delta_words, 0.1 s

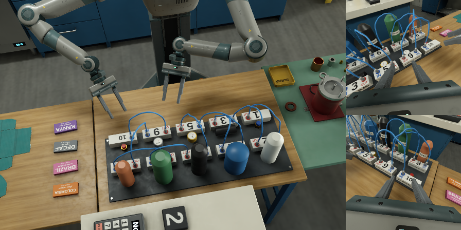R -327 1378 905, 44 63 -64, -83 0 -56, 60. L -75 1365 963, -21 63 -75, -96 0 26, 60. Base. Camera 2326, -4 84 54, 100 5 0

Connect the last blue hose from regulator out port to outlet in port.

done
